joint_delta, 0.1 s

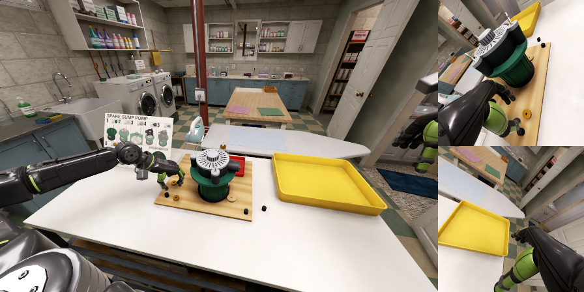R joints 118 43 -93 83 -96 81 -138, 577 -238 1210, -1 0 -100, 100 -4 -1, 96, tips 15 -12 123, 21 106 124, 4 106 125, -13 107 122, -28 104 102. L joints 91 98 -98 115 97 -48 -17, 381 405 960, -1 -1 -100, -87 49 0, 38, tips 15 -20 124, 24 -73 126, 7 -73 126, -10 -40 66, -21 -39 59. Torso joints 434. Base. Camera 101 43 1423, 74 39 -55, 47 -88 0

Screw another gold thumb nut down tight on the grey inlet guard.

R499501500502499499501500 L464498469511428566574501t500500500i500500500m500499500r500500500l501500500 B500500500
